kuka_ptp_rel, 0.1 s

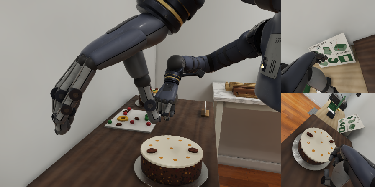R joints 46 55 -60 125 75 -60 -16, 398 -118 130, 0 0 -100, 25 97 0, 15, tips 18 26 106, 17 68 108, 7 44 74, -10 41 65, -21 40 58. L joints 66 86 -47 123 70 -85 53, 457 405 330, 0 0 -100, -95 -31 0, 96, tips 15 12 123, 21 -106 124, 4 -106 125, -13 -107 122, -28 -104 102. Torso joints 792. Base. Camera 371 680 440, 16 -95 -26, -98 -17 1

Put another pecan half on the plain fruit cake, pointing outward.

R: PTP_REL {A1 -0.48, A2 1.80, A3 0.90, A4 -2.60, A5 2.67, A6 1.01, A7 -3.51}
R: GRIP(15.0)
